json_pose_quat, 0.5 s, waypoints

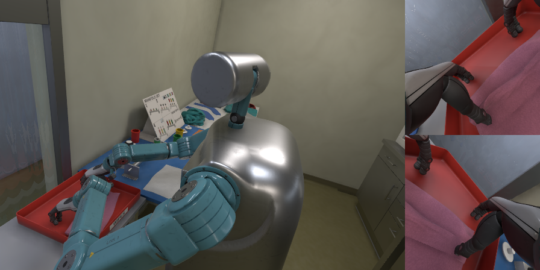R 563 -117 20, 0 0 -100, 98 19 0, 80, tips 16 -5 123, 21 89 126, 4 89 125. L 517 61 18, 1 0 -100, -99 -16 0, 92, tips 15 12 123, 21 -95 125, 4 -96 125. Base. Camera 1 558 724, 19 -89 -41, -94 -29 17
{"right": {"position": [0.563, -0.117, 0.020], "rotation": [0.002, 0.636, 0.772, 0.000], "gripper": 0.080, "thumb": [0.016, -0.005, 0.123], "index": [0.021, 0.089, 0.126], "middle": [0.004, 0.089, 0.125]}, "left": {"position": [0.517, 0.061, 0.018], "rotation": [0.000, -0.760, 0.650, -0.003], "gripper": 0.092, "thumb": [0.015, 0.012, 0.123], "index": [0.021, -0.095, 0.125], "middle": [0.004, -0.096, 0.125]}, "base": [0.000, 0.000, 0.000]}

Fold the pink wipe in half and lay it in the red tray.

{"right": {"position": [0.556, -0.118, 0.019], "rotation": [0.003, 0.636, 0.772, 0.001], "gripper": 0.073, "thumb": [0.015, 0.002, 0.124], "index": [0.021, 0.089, 0.125]}, "left": {"position": [0.509, 0.060, 0.018], "rotation": [0.001, -0.761, 0.649, -0.003], "gripper": 0.082, "thumb": [0.016, 0.001, 0.125], "index": [0.021, -0.096, 0.125], "middle": [0.004, -0.094, 0.126]}}
